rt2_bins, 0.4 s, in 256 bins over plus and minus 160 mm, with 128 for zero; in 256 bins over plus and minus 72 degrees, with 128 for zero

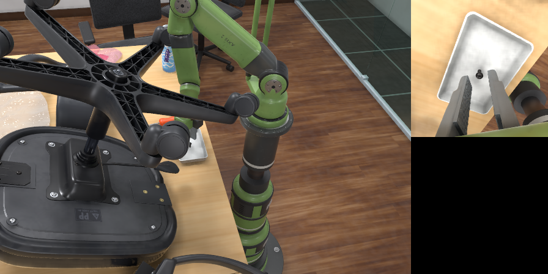R 230 -81 32, 0 1 -100, -76 -65 -1, 26. Camera 390 830 957, -16 -70 -70, -98 20 3

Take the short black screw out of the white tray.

0 128 129 114 128 128 128 190
